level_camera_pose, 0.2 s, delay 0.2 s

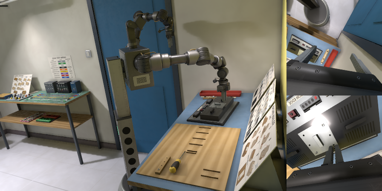R 526 643 1686, 0 100 0, 74 0 68, 8. L 212 230 2119, 0 100 0, 24 0 97, 110. Base. Camera 738, -4 30 95, 99 15 0
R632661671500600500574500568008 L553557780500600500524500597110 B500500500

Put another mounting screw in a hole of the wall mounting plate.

R632662671500600500574500567000 L553557779
